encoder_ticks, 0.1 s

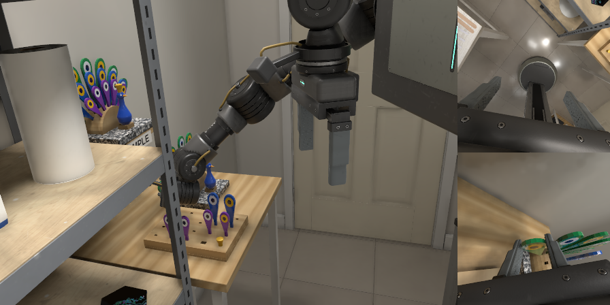R joints 54 21 -96 36 -33 -74 -89, 635 -513 107, 33 -89 -33, -22 -41 88, 38. L joints 120 21 -100 138 -70 19 -153, 361 139 440, 0 0 -100, 0 -100 0, 110. Torso joints 905. Base. Camera 540 623 663, -10 -92 -38, -99 14 -8
2665,2288,952,2452,1668,1205,1035,38,3409,2292,911,3613,1250,2267,310,110,905,0,0,2048

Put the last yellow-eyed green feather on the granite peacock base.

2665,2287,951,2449,1670,1207,1034,48,3409,2292,911,3613,1250,2268,309,110,905,0,0,2048
